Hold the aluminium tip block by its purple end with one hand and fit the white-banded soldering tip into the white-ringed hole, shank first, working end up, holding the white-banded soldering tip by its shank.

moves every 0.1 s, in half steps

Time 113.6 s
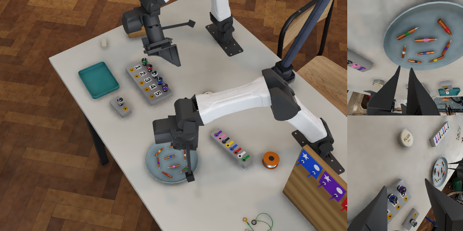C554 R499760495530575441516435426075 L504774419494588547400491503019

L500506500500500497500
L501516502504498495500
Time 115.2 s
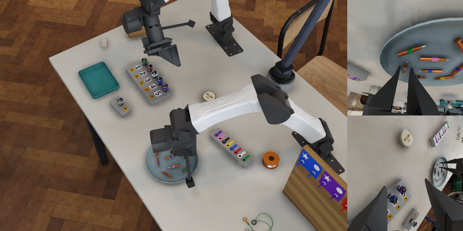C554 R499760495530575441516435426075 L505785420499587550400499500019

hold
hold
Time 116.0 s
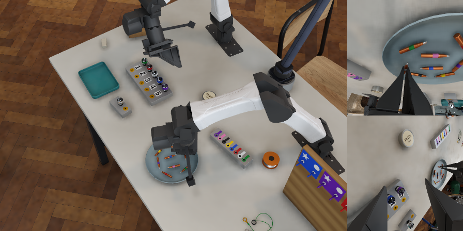C554 R499761494530575442521435427075 L506783420499588548400498502005

R509520456494452529500 L526408498456518518500
R512520449492446533500 L541410502447522519500
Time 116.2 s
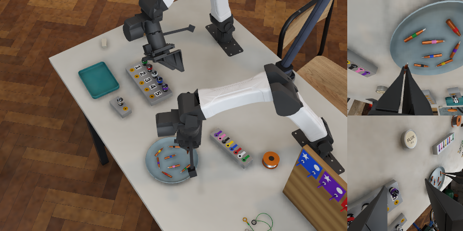C554 R500763490532578446540437433075 L508774420496594535401493509005

R514520442491442534500 L559422506440526517500
R518520437491440534500 L572442506438528511500
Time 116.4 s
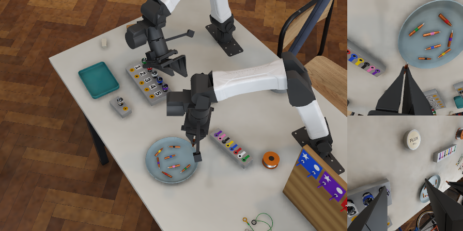C554 R501764485533580449558441444075 L513766421493598517402490518005

R521520435491440534500 L576458506437528509500
R523520433489440533500 L581474502437528509500
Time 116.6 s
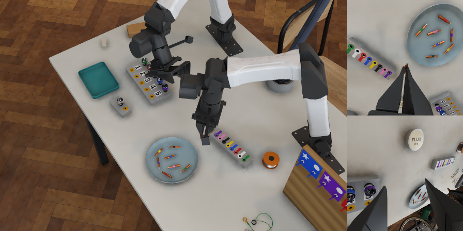C554 R503766478533582454574447459075 L521762421491600498405492529005

R524518432488440534500 L583486498437530509500
R532518429487440532500 L581494495437530512500
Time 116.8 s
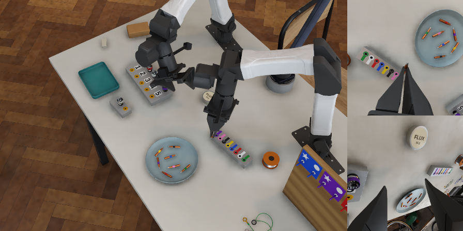C554 R505768472533584457586454477075 L528760421486597479408496539005

R538516427485440531500 L576500491439530515500
R544518425485440531500 L570502488441532518500
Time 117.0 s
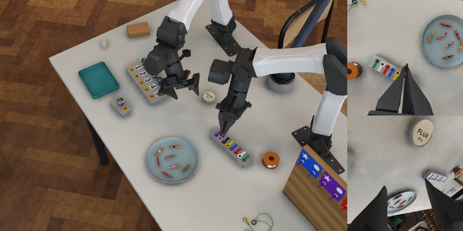C554 R509769465533585460593462496075 L536760420479590462413500549005

R547518425485438531500 L566504486444532519500
R552514426484440529500 L558504487450530520500
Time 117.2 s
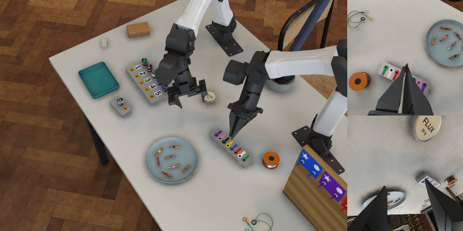C554 R512771460532586461595470511075 L541761419472583452417504555005

R558510427484442529500 L544504489458526521500
R556508434485446526500 L532502493469520518500
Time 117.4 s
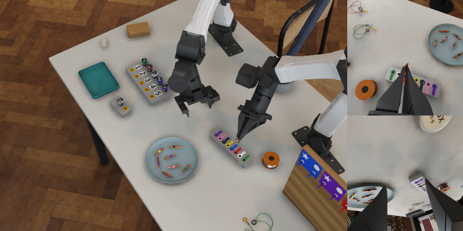C554 R518772451531588463592482535075 L547761418460570441423508563005

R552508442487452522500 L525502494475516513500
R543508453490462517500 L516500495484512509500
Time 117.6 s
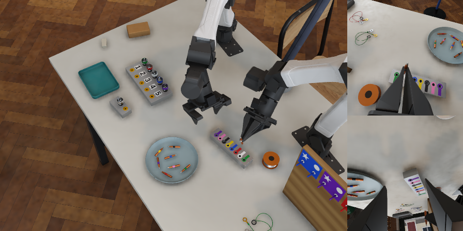C554 R523773446530588465586491550075 L550761417453563438426510566005

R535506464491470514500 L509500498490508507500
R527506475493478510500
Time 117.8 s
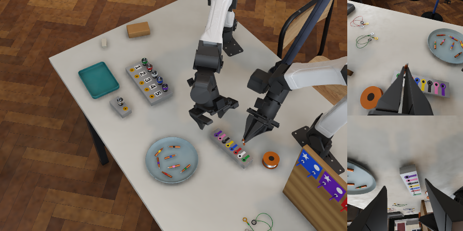C554 R527773442530589465581496559075 L551762417450560438427510568005

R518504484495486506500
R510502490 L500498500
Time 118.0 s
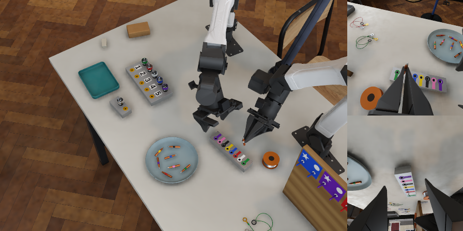C554 R529774440529589465577499563075 L551762417450559437427510568005

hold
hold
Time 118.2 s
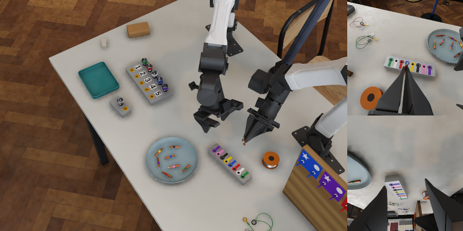C554 R529774440529589465577500564075 L551762417449559438428510568005

hold
R498496484497500500495 L497496490496496501500
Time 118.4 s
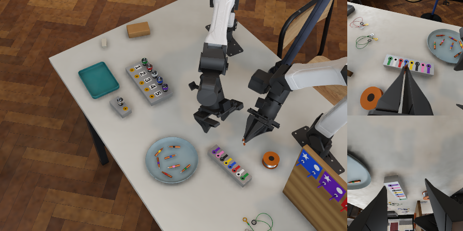C554 R529774440529589465577500564075 L551762417449559438428510568005

R498492467496500498500 L497494480494492502500
R502492449494498495500 L497492472491488502500
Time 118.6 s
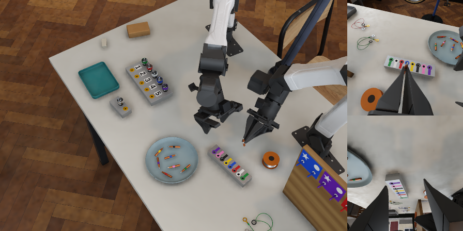C554 R529773437530588464577500564070 L551761415451558435426511566005

R502500442493498490500 L496490468491486502500
R502516436495500486500 L497490470491486502500
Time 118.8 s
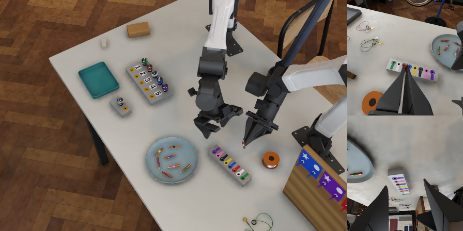C554 R529773432532587462577500564070 L550760413453556432423513563005

R503532440496500485500 L499490471492488503500
R502546456499500488500 L499490478494490502500
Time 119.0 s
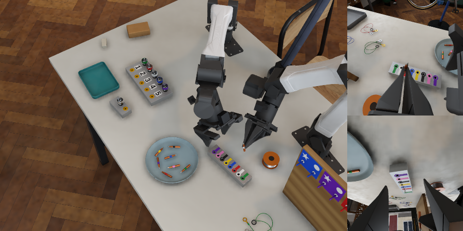C554 R529775426536584460576497564070 L550760410456554428420513559005

R502552476500500493500 L498492484496492501500
R503548490
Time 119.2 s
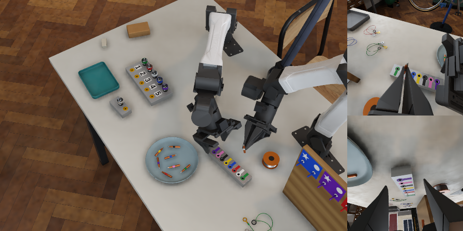C554 R529780423538583460576495564070 L550759408458553427419514557005

R500538497500500497500 L499498496498498501500
R500528500
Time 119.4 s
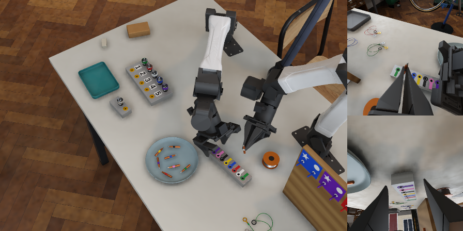C554 R529783423539583460576495564070 L550759408458553426418514556005

R500520500
hold
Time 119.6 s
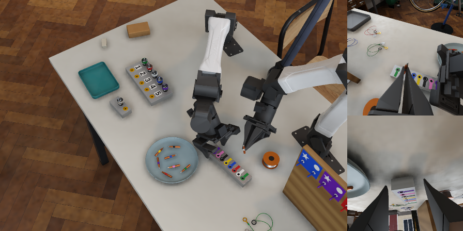C554 R529785423539583461576495564070 L550759408458553426418514556005

hold
hold
